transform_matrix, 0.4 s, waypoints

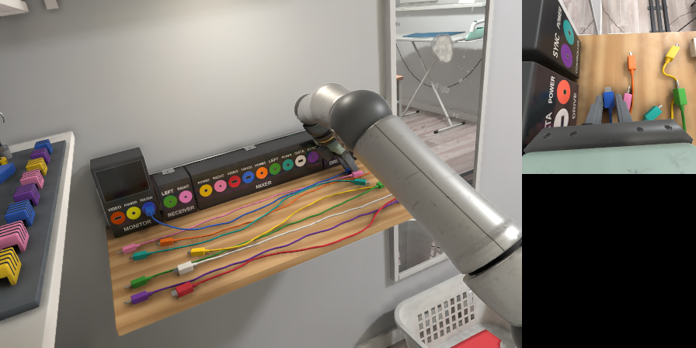R 615 -346 20, -13 -48 -87, -97 26 0, 22. Base. Camera -17 473 482, 72 -57 -40, -66 -73 -15
matrix: -0.225 -0.965 -0.133 0.615 -0.837 0.261 -0.481 -0.346 0.499 0.003 -0.867 0.020; gripper: 0.022
base: 0.000 0.000 0.000

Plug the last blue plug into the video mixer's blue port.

matrix: -0.226 -0.965 -0.133 0.615 -0.835 0.262 -0.483 -0.345 0.501 0.002 -0.865 0.020; gripper: 0.000
